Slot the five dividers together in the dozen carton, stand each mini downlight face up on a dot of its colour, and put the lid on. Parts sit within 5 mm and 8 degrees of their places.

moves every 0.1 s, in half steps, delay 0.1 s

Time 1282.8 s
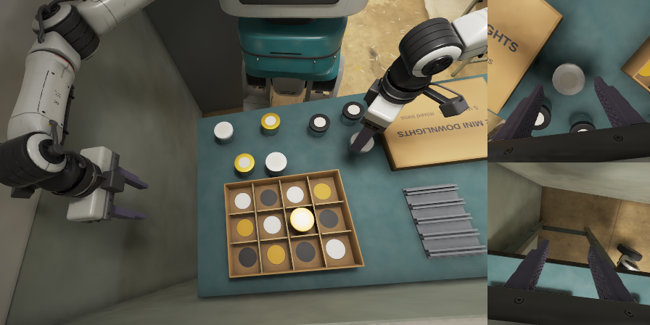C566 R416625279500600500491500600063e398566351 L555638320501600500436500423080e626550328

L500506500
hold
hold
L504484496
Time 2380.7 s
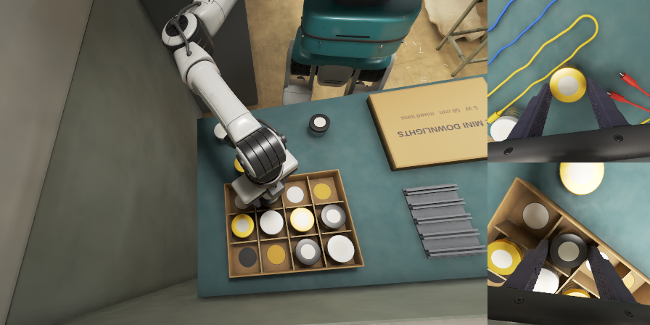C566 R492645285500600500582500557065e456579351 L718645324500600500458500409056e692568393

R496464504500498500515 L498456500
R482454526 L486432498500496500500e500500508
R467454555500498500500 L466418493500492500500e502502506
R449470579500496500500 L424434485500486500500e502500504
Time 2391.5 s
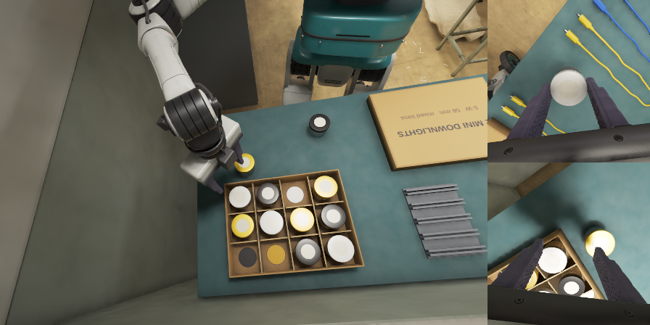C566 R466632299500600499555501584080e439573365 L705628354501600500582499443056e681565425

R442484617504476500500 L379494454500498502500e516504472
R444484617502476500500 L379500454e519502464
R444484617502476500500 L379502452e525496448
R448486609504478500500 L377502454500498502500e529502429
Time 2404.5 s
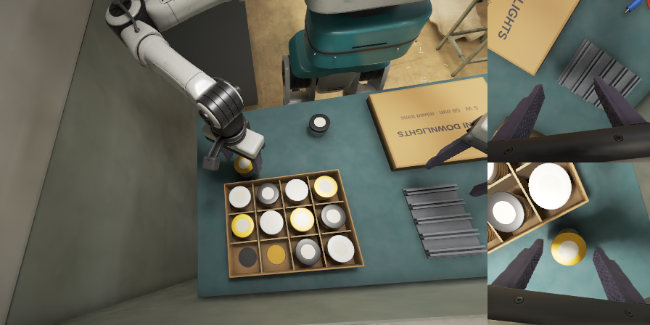C566 R476643307500600500414500550080e426574364 L589627287500600500573500432080e654569324

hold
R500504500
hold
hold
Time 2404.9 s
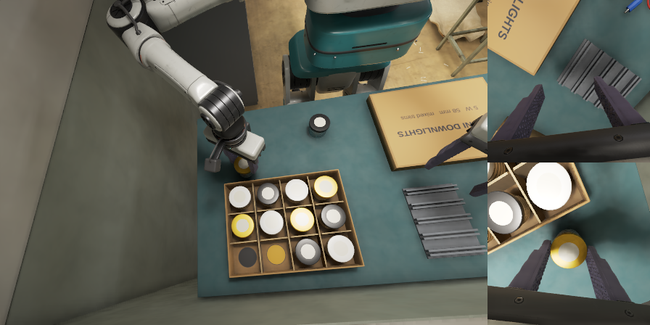C566 R476645307500600500414500550056e426575364 L589627287500600500573500432080e654569324

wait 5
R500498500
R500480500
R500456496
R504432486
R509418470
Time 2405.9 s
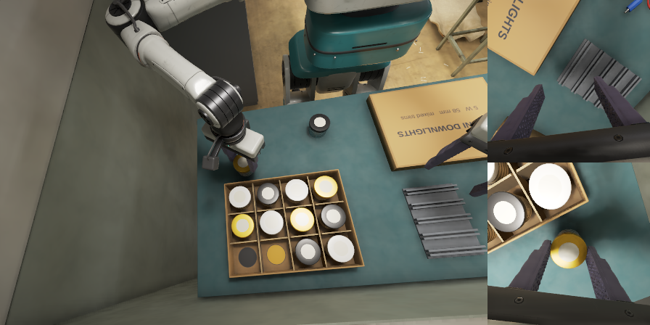C566 R476641307500600500414500550057e426574364 L589627287500600500573500432080e654569324

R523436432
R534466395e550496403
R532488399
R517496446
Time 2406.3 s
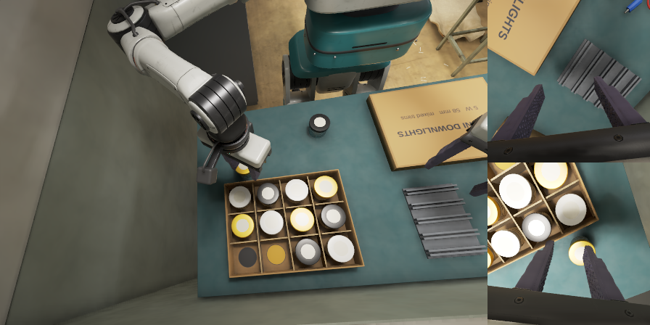C566 R480628293500600501414500550047e433573350 L589627287500600500573500432080e654569324

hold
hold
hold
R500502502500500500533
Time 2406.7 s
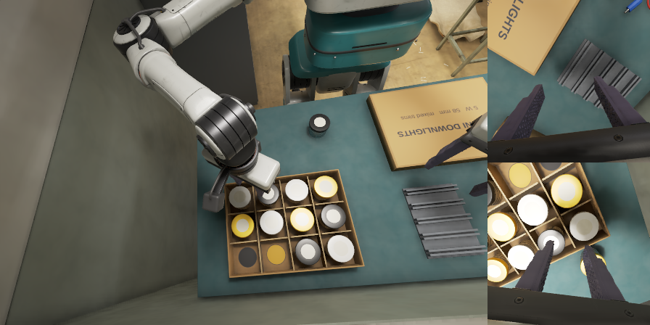C566 R482627286500600501414500550047e436572344 L589627287500600500573500432080e654569324

R494504516500498500500
R489510532500496500500
R483520554500494500500
R477528570500492500500
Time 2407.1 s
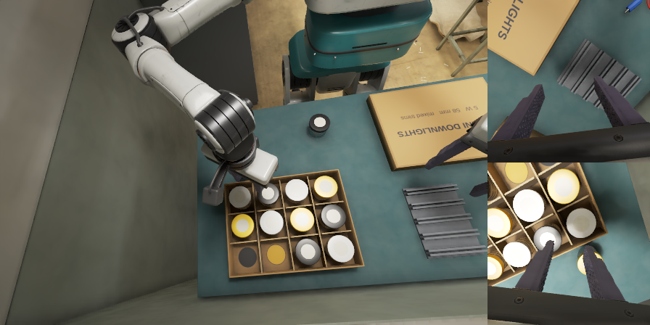C566 R481628290500600500413500549047e434573347 L589627287500600500573500432080e654569324

R477538570500490500500
R481544560500492500500
R487544538500496500500
R492536518
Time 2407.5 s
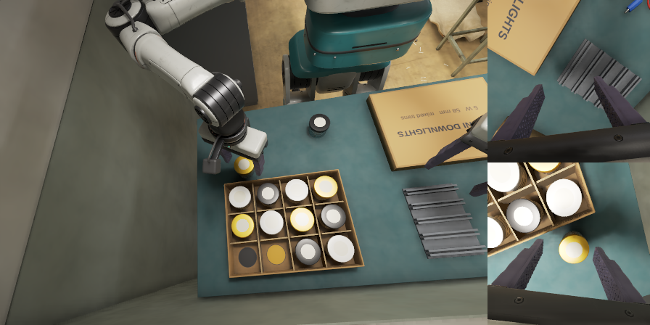C566 R476636304500600500410500544080e427573361 L589627287500600500573500432080e654569324

R498520506
hold
R500500500
hold
R500502500
R500510500500498500500
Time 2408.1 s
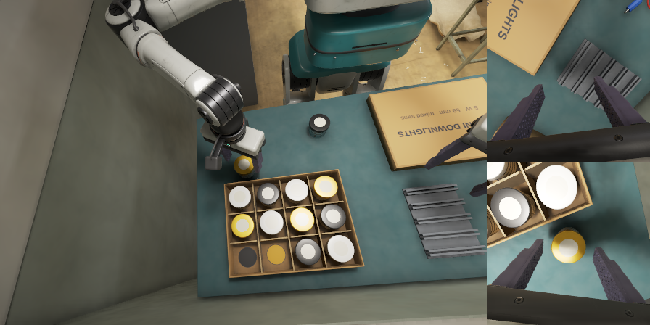C566 R476641307500600500410500543080e426574363 L589627287500600500573500432080e654569324

R500520498
R500522498
R500520500
R500512500
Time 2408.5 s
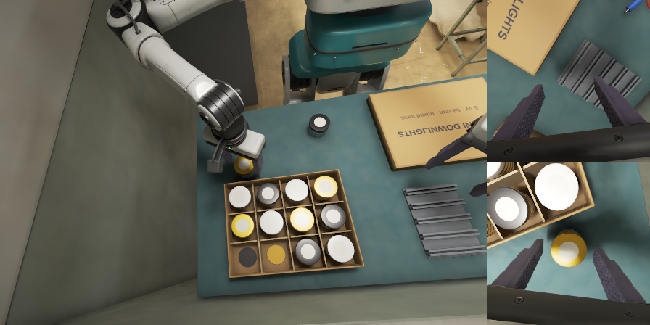C566 R475644307500600500409500542080e426575363 L589627287500600500573500432080e654569324

hold
hold
R500500500500500500460
R500500500500500500460
R500500500500500500460
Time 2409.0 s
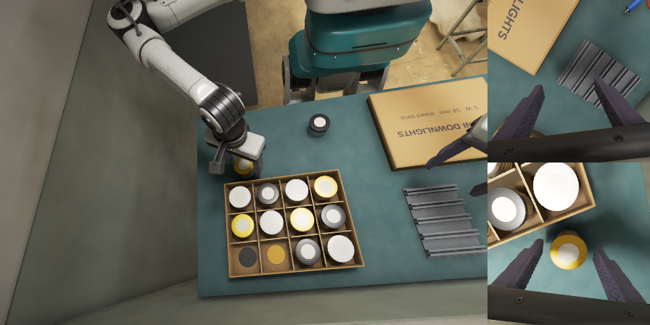C566 R475646307500600500409500542080e426575363 L589627287500600500573500432080e654569324

R500500500500500500460
R500500500500500500490
R500500500500500500490
R500500500500500500490
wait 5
R500488500
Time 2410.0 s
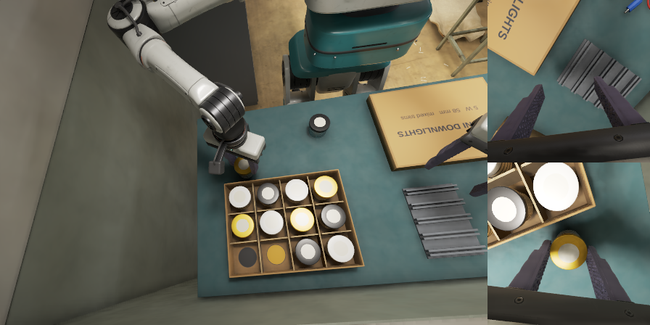C566 R475646307500600500409500542057e426575363 L589627287500600500573500432080e654569324

R500474500
R500464500
R500458500
R500448500
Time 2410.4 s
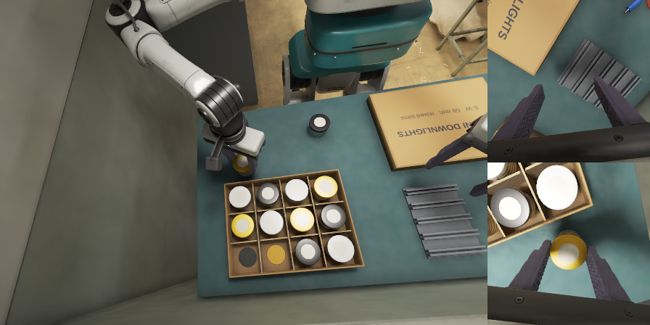C566 R476640307500600500409500542057e426574363 L589627287500600500573500432080e654569324

R500442500
R500448500
R502462500
R500482500
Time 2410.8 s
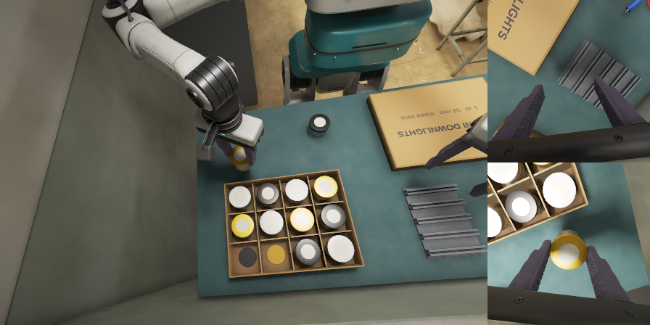C566 R475629307500600500409500542057e426572363 L589627287500600500573500432080e654569324

R500494500
hold
hold
R506502480
R513502456
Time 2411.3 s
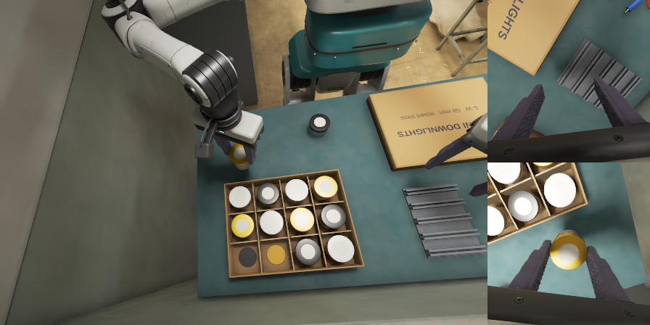C566 R476627307500600500409500542057e426572362 L589627287500600500573500432080e654569324

R523502430e531500435
R530500407
R536498391
R538500381
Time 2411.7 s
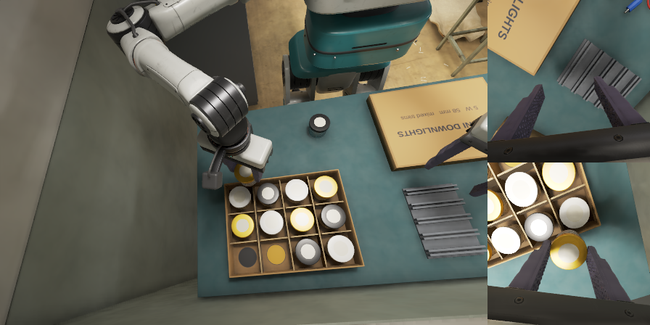C566 R480627292500600501409500542057e433572349 L589627287500600500573500432080e654569324

R540502377
R540502377
R536500387
R532500401
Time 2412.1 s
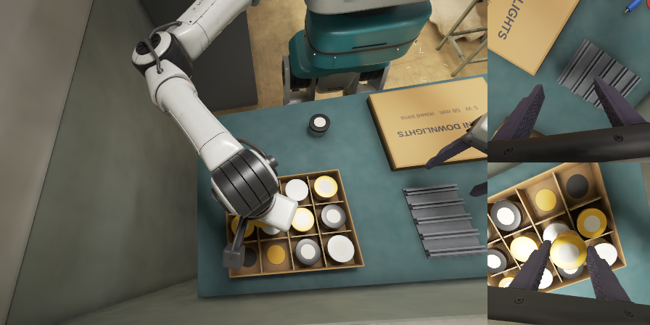C566 R489628266500600501409499542057e451572329 L589627287500600500573500432080e654569324

R523500424
R515500448
R506500474
R502500492
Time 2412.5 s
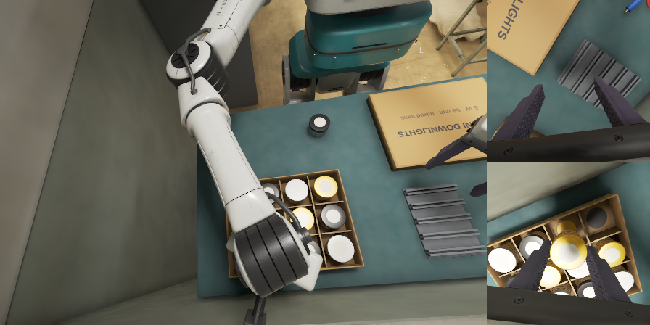C566 R494628250500600501409500542057e468570319 L589627287500600500573500432080e654569324

hold
hold
R500514500
R500532500
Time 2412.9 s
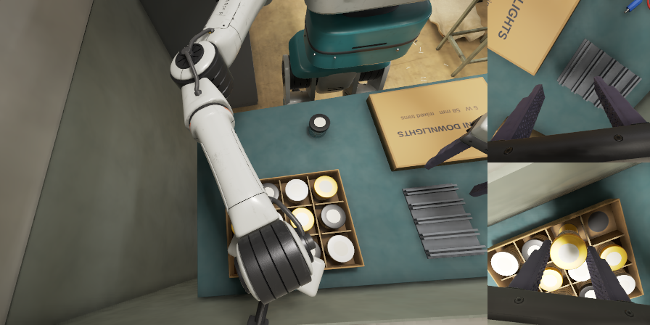C566 R495628248500600500409500542057e469570319 L589627287500600500573500432080e654569324

R500550500
R500558500
R500552500
R500542500
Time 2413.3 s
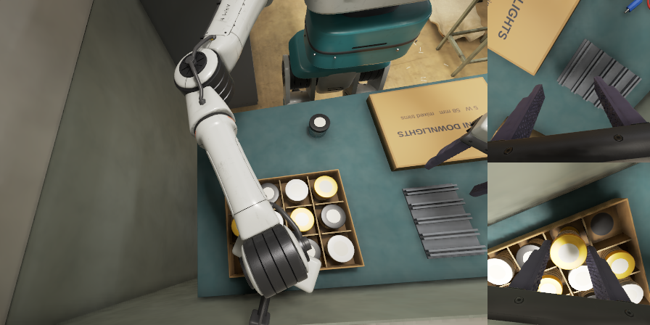C566 R495638248500600500409500542057e469574319 L589627287500600500573500432080e654569324

R500526500
R500516500500500500510
R500506500500500500508
hold
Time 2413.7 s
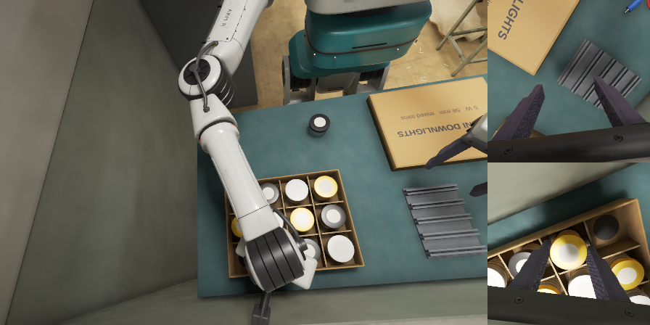C566 R495644248500600500409500542057e469577319 L589627287500600500573500432080e654569324

hold
R500496500
R500480500
R504460506500500500516
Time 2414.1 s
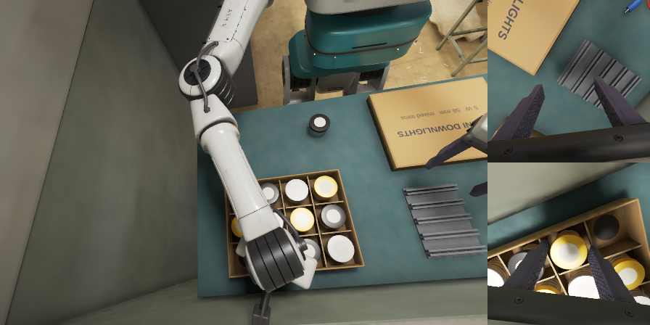C566 R495644248500600500409500542065e469577319 L589627287500600500573500432080e654569324

R517454538500502500500
R529460576500506500500
R540476603500506500500
R548490617502506498500
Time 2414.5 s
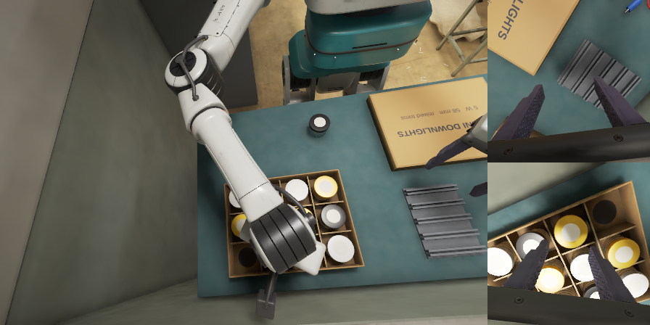C566 R498636256500600499410500544066e462575322 L589627287500600500573500432080e654569324

R552498623504508498500
R550500625504508500500
R550502625502506500500
R552502623502506498500
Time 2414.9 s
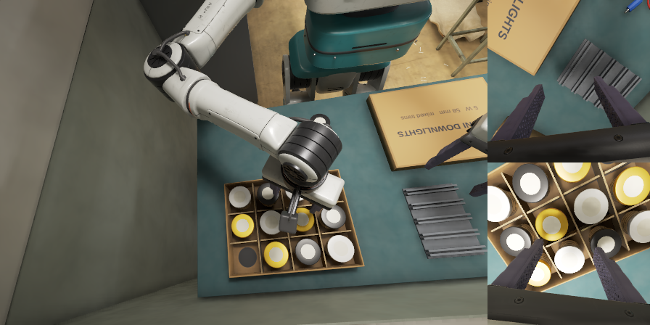C566 R509634282500600499413500548081e451577330 L589627287500600500573500432080e654569324

R552500623504508498500
R552500625504508500500
R552500625502508500500
R550504621502506500500
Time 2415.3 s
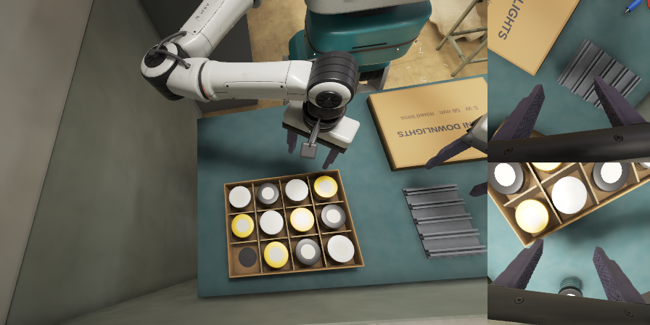C566 R520634309500600499415500553081e449579332 L589627287500600500573500432080e654569324

R546514611504506500500e530512477
R540524595504506498500e536518479
R527532566e528524488
R515536534e516522496
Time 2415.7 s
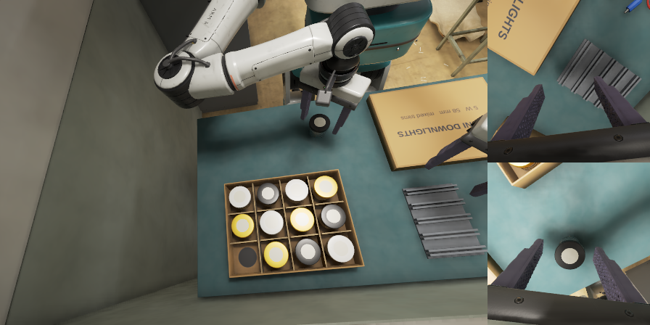C566 R529636333500600499418500557081e455582327 L589627287500600500573500432080e654569324

R506524512
hold
hold
hold
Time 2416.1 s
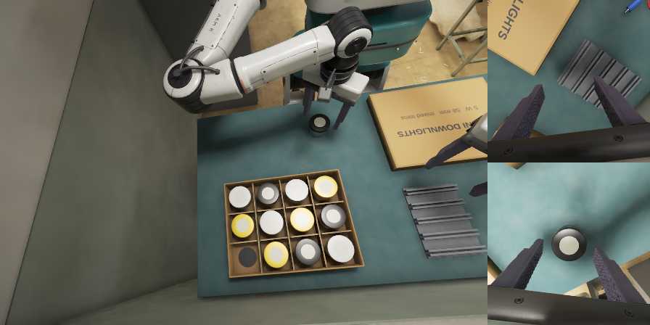C566 R531641337500600500418500557081e457585327 L589627287500600500573500432080e654569324

R502508500
R502518500
R500522500
R500518500500502500467
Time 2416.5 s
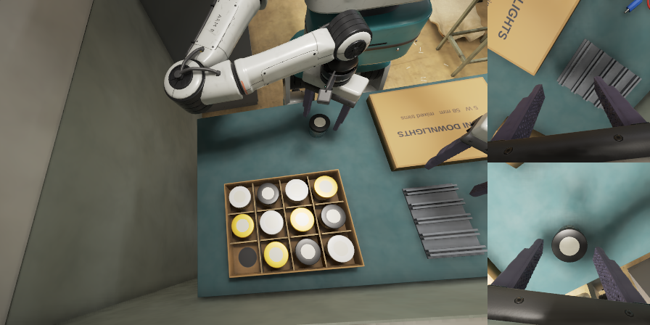C566 R531643337500600500418500557081e457586327 L589627287500600500573500432080e654569324

R500510500
hold
hold
hold
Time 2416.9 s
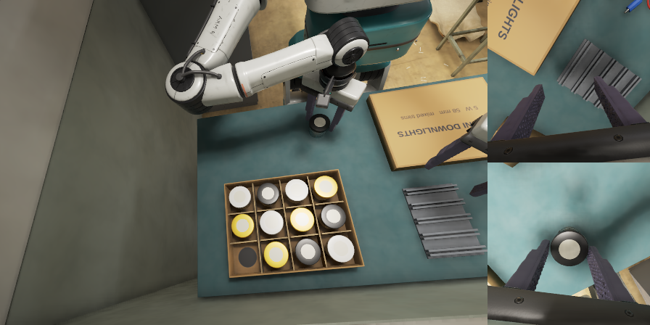C566 R531646337500600500419500558057e457587328 L589627287500600500573500432080e654569324

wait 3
R500498500
R500486500
R500470500
R500452500
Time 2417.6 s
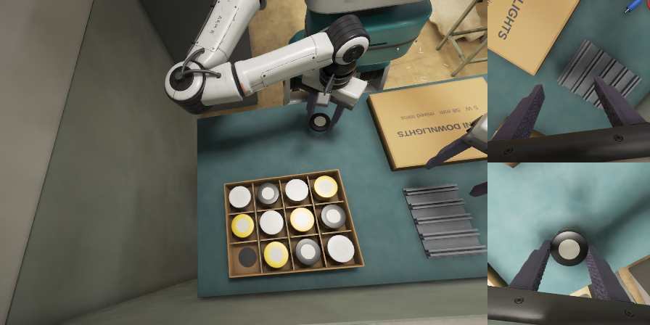C566 R531644337500600500419500558057e457587327 L589627287500600500573500432080e654569324

R498440494
R481438468e482436502
R463442439e456436521
R449460417500502500500e453466533
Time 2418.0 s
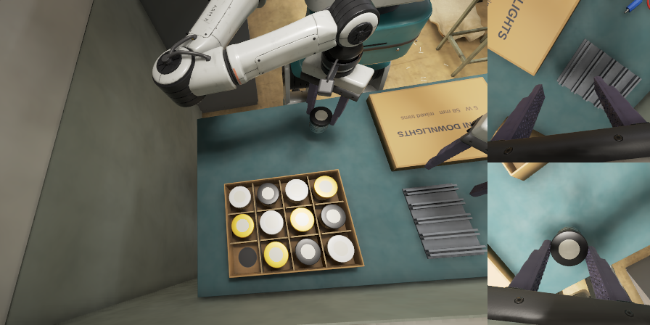C566 R528631332500600500418500558057e456578326 L589627287500600500573500432080e654569324

R440484403500504500500e453488537
R436496395
R436498393498504502500
R436500395
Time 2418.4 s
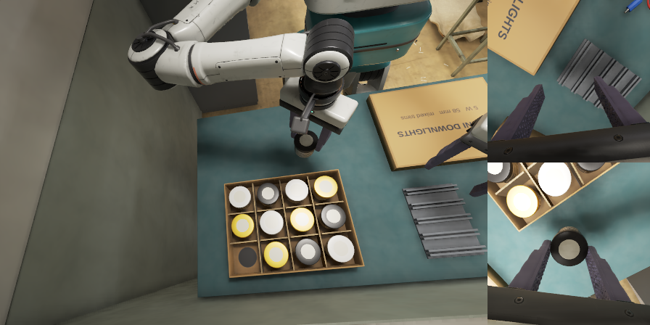C566 R515627311501600501420500560057e446573334 L589627287500600500573500432080e654569324

R436502395498502502500
R434502395498502500500
R436502395498504500500
R436502395
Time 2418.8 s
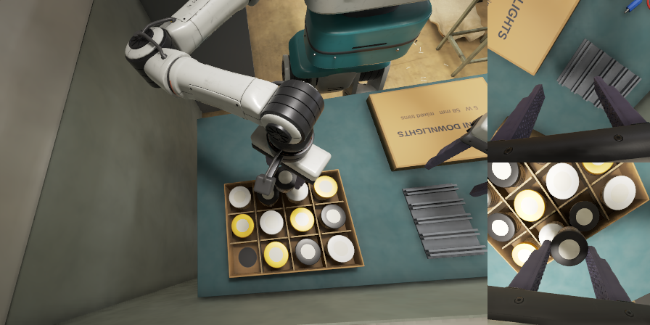C566 R501627288501600501421500561057e444573335 L589627287500600500573500432080e654569324

R436502393496502502500
R438502393496502502500
R438502395498504504500
R444502403
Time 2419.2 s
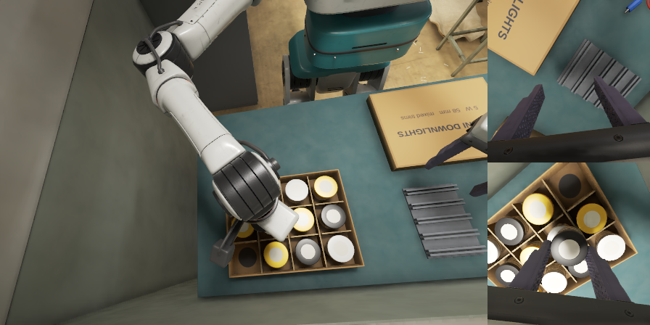C566 R487628266501600501422500563057e449572331 L589627287500600500573500432080e654569324

R453500417496502502500
R463502437
R475502458
R490500478
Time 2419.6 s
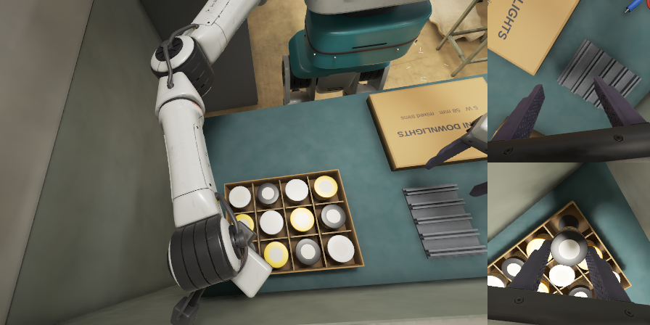C566 R478628250501600501423500564057e460570323 L589627287500600500573500432080e654569324

R498500492
hold
hold
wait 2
R502516500
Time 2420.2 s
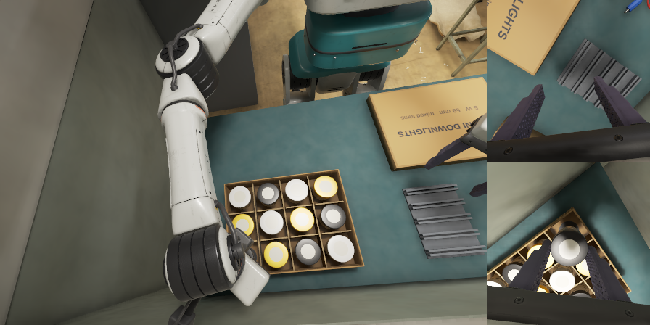C566 R477628248500600500423500564057e463569321 L589627287500600500573500432080e654569324

R502532500
R500550500
R500556498
R500552500
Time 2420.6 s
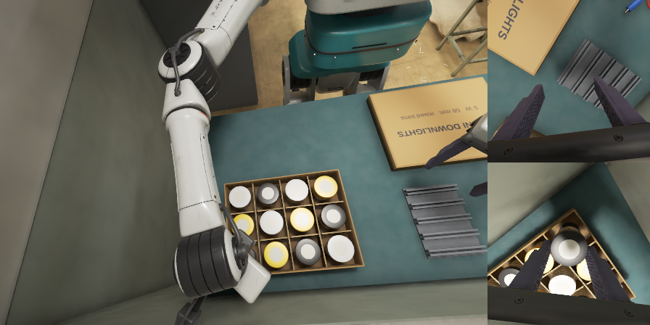C566 R477634248500600500423500564057e463572322 L589627287500600500573500432080e654569324

R502540500
R500526500
R500516500500500500510
R500508500500500500508
